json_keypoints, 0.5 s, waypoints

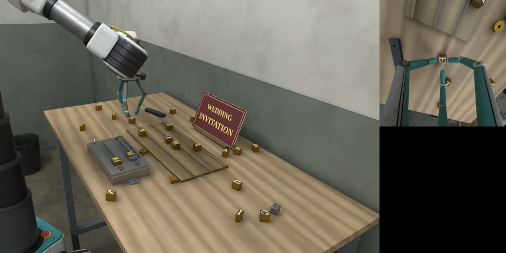R 432 -254 45, 0 0 -100, -83 56 0, 34, tips 0 -24 200, 21 12 200, -20 12 200. Base. Camera -489 -1112 529, 78 48 -40, 53 -85 3
{"arm": {"points": [432.2, -254.2, 165.2, 454.6, -269.4, 45.2, 409.5, -238.9, 45.2], "thumb": [0.0, -23.9, 199.8], "index": [20.6, 11.5, 199.7], "middle": [-20.1, 11.8, 199.8]}, "base": [0.0, 0.0, 0.000]}

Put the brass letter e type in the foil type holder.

{"arm": {"points": [432.3, -254.2, 143.3, 455.8, -269.2, 23.5, 410.5, -239.1, 23.2], "index": [20.5, 11.4, 199.7], "middle": [-20.0, 11.9, 199.9]}, "base": [0.0, -0.1, 0.000]}
